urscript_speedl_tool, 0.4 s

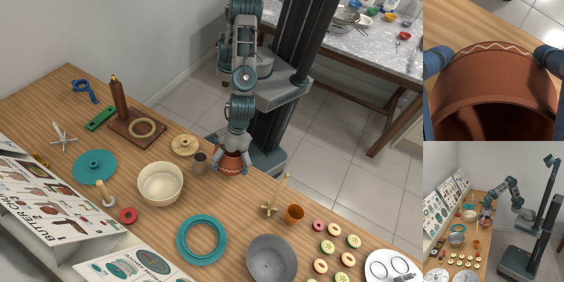R 126 815 567, 0 100 0, 63 0 -78, 128, tips 0 -73 157, 74 0 158, 0 74 158, -73 0 158. Base. Camera 921, 5 79 62, 100 -7 0

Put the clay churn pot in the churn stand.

speedl(in_tool([-0.009, -0.020, -0.258, 0.00, 0.00, 0.00]), a=5)
rq_move(75)
set_thumb([0.000, 0.000, 0.000])
set_index([0.000, 0.000, 0.000])
set_middle([0.000, 0.000, 0.000])
set_ring([0.000, 0.000, 0.000])
set_base([0.000, 0.000, 0.000])
